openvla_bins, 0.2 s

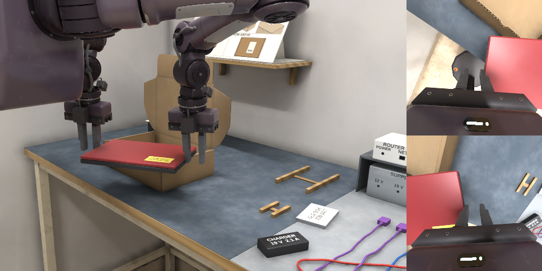R -20 54 1002, 3 95 32, 95 7 -30, 25. L -296 29 1081, -3 94 33, 96 12 -27, 26. Base. Camera 1239, 2 -96 -26

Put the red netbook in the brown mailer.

105 126 134 127 152 135 69 115 120 158 127 154 135 71 128 128 128
